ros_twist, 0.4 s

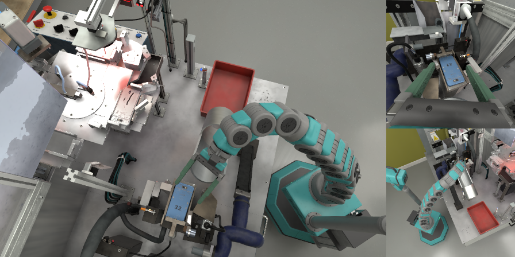R 325 615 358, -31 81 -50, 93 36 0, 80. Camera 255 642 1215, 27 -15 -95, -48 -87 0

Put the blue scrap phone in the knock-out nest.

twist: {linear: {x: 0.018, y: -0.073, z: 0.085}, angular: {x: 0.01, y: 0.00, z: -0.37}}
gripper: {position: 0.080}
